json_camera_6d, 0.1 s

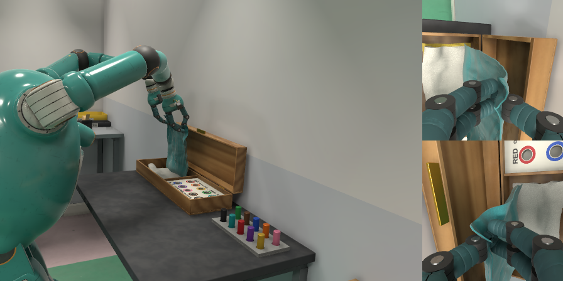R -120 -49 1581, 30 87 39, -82 45 -36, 0, tips 0 -3 146, 12 3 147, -12 4 147. L -202 -90 1734, 31 87 38, 82 -45 35, 0, tips 0 7 146, 12 -2 147, -12 -2 147. Base. Camera 508, 6 -98 -19
{"right": {"position": [-0.120, -0.049, 1.581], "rotation": [0.482, 0.213, -0.850, -0.822, 0.446, -0.355], "gripper": 0.000, "thumb": [0.000, -0.003, 0.146], "index": [0.012, 0.003, 0.147], "middle": [-0.012, 0.004, 0.147]}, "left": {"position": [-0.202, -0.090, 1.734], "rotation": [-0.478, -0.203, 0.854, 0.821, -0.447, 0.354], "gripper": 0.000, "thumb": [0.000, 0.007, 0.146], "index": [0.012, -0.002, 0.147], "middle": [-0.012, -0.002, 0.147]}, "base": [0.000, 0.000, 0.000]}

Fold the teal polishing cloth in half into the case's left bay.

{"right": {"position": [-0.127, -0.040, 1.578], "rotation": [0.482, 0.210, -0.850, -0.824, 0.438, -0.359], "gripper": 0.000, "thumb": [0.000, 0.023, 0.129], "index": [0.012, -0.017, 0.136], "middle": [-0.012, -0.016, 0.135]}, "left": {"position": [-0.210, -0.081, 1.731], "rotation": [-0.478, -0.200, 0.855, 0.824, -0.440, 0.358], "gripper": 0.000, "thumb": [0.000, -0.020, 0.130], "index": [0.012, 0.019, 0.135], "middle": [-0.012, 0.019, 0.135]}, "base": [0.000, 0.000, 0.000]}
